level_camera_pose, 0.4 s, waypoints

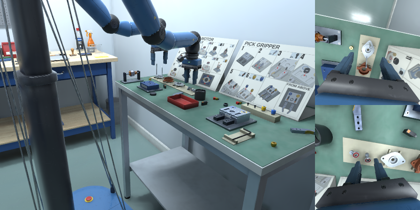R 183 331 1235, 0 100 0, -79 0 62, 38. L 13 274 1473, 0 100 0, 85 0 53, 78. Base. Camera 380, 0 36 93, 100 -1 0
R546583559500600500421500562038 L503569618500600500585500553078 B500500500

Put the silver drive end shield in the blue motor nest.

L504589618500600500585500553078
